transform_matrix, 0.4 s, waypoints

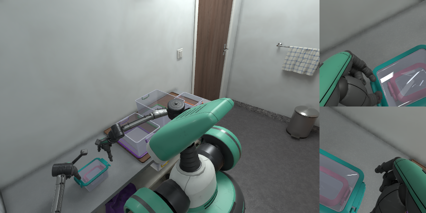R 582 96 118, -2 21 -98, 100 7 0, 71, tips 15 -12 123, 15 105 124, 6 44 74, -10 40 66, -22 39 60. L 569 266 115, 1 -21 -98, -100 -8 0, 10, tips 14 -28 124, 15 -64 125, 6 -44 74, -10 -40 66, -21 -39 60. Base. Camera -157 349 866, 61 -59 -54, -72 -69 -6
right matrix: -0.069 0.997 -0.018 0.582 0.976 0.071 0.207 0.096 0.207 -0.003 -0.978 0.118; gripper: 0.071; thumb: 0.015 -0.012 0.123; index: 0.015 0.105 0.124; middle: 0.006 0.044 0.074; ring: -0.010 0.040 0.066; little: -0.022 0.039 0.060
left matrix: 0.077 -0.997 0.014 0.569 -0.974 -0.078 -0.212 0.266 0.212 0.003 -0.977 0.115; gripper: 0.010; thumb: 0.014 -0.028 0.124; index: 0.015 -0.064 0.125; middle: 0.006 -0.044 0.074; ring: -0.010 -0.040 0.066; little: -0.021 -0.039 0.060
base: 0.000 0.000 0.000

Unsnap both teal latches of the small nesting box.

right matrix: -0.150 0.988 -0.025 0.583 0.969 0.152 0.195 0.097 0.197 0.005 -0.980 0.117; gripper: 0.049; thumb: 0.015 0.006 0.120; index: 0.015 0.094 0.125; middle: 0.007 0.043 0.074; little: -0.021 0.039 0.060
left matrix: 0.077 -0.997 0.013 0.569 -0.972 -0.078 -0.221 0.269 0.221 0.004 -0.975 0.115; gripper: 0.011; middle: 0.006 -0.043 0.073
